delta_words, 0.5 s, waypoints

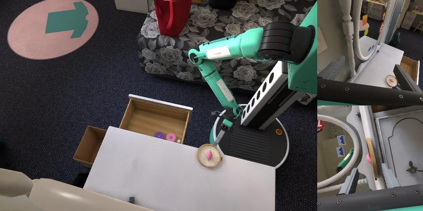R 263 1052 342, -56 11 -82, 6 99 9, 52. L 525 480 59, -90 41 -18, -17 6 98, 110. Camera 1828, -3 88 48, 100 4 0

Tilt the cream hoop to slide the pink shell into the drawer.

R left 14 near 22 tipaway 0 L left 1
